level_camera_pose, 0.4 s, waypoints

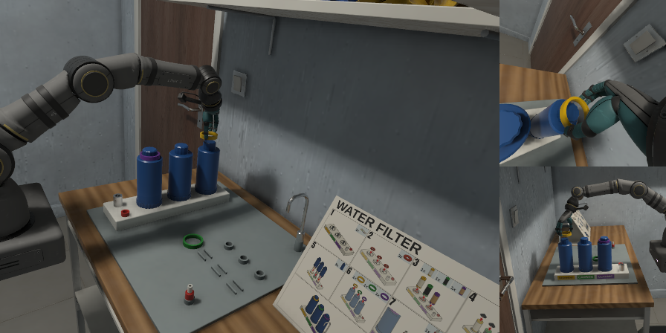R -91 348 1063, 0 100 -1, 20 1 98, 52, tips 13 6 105, 20 71 106, 6 71 105. Base. Camera 608, 5 39 92, 99 -12 0
R477587516500600499520501598052t500500500i500500500m500500500 B500500500

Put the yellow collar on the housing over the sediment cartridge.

R478590519500600500520500598037t500508500i499498500m500495499
